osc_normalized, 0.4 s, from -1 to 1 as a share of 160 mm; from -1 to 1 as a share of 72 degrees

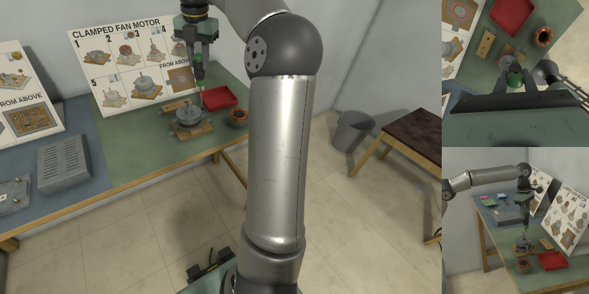R 571 -129 232, 1 0 -100, -77 -63 -1, 32. Base. Camera 1 112 539, 59 -33 -74, -48 -87 0

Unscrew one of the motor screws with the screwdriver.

[0.002, 0.001, 0.000, -0.002, -0.004, 0.107, 0.56, 0.000, 0.000, 0.000]
